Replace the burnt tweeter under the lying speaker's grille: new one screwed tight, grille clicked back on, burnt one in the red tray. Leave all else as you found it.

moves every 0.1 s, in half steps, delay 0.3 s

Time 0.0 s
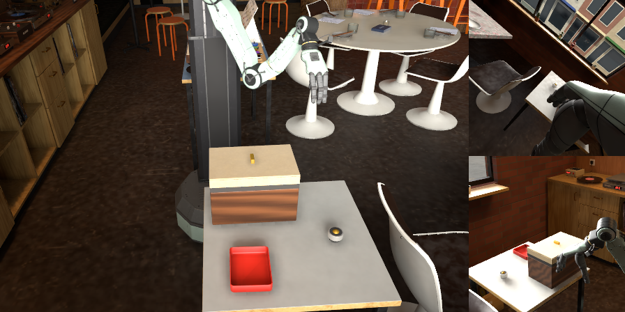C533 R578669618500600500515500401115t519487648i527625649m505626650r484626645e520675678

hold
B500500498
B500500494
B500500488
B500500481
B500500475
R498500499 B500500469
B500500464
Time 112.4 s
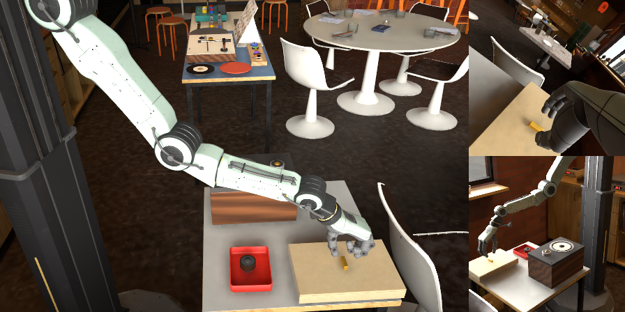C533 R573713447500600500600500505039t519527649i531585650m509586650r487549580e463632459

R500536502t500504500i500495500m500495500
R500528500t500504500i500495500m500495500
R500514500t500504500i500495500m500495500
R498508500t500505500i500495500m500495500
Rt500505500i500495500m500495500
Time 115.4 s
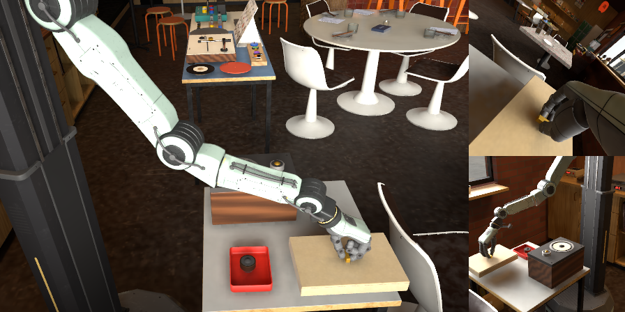C533 R574716447500600500600500505006t520547649i531572650m508572650r487551568e464632459

R500440498
R500416498
R500402496
R500396498
R496394504
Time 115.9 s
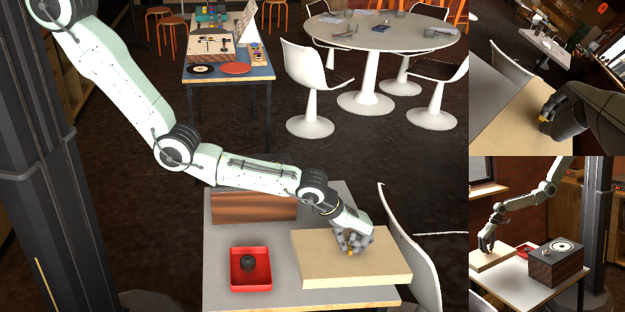C533 R574706447500600500600500505006t520547649i531572650m508572650r487552567e462633459

R488400516
R469422541
R450448565
R436476580
R434494586
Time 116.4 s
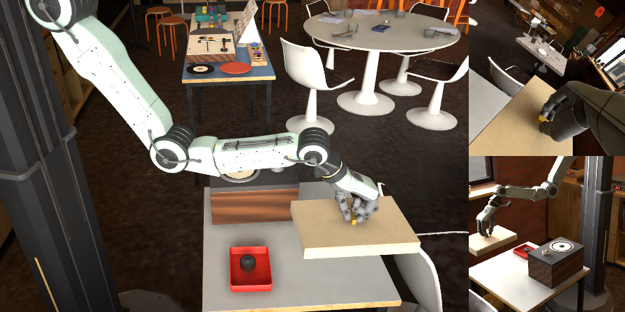C533 R572679449501600500600499505006t520547649i531572650m508572650r487552567e459635460

R432502586
R434500586
R434500586
R432500586
R432502586
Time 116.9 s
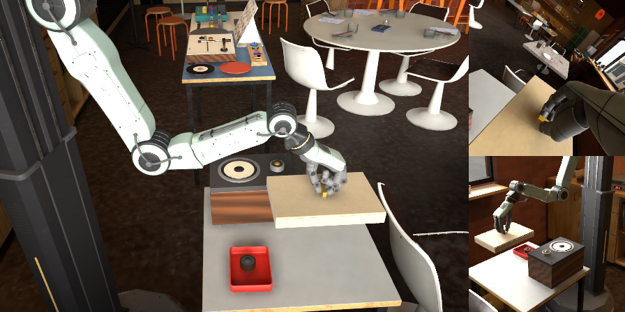C533 R555674471501600500600499505006t520547649i531572650m508572650r487552567e445643469

R434502586
R434500586
R434500584
R434500584
R434498584
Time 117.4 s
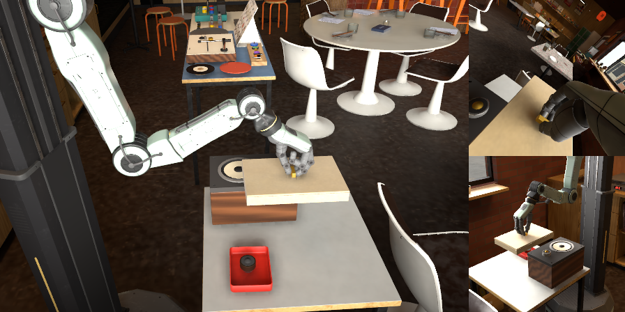C533 R537674494501600500600499505006t520547648i531572650m508572650r487552567e429647475

R434500584
R436502582
R442508574
R452518563
R471526539
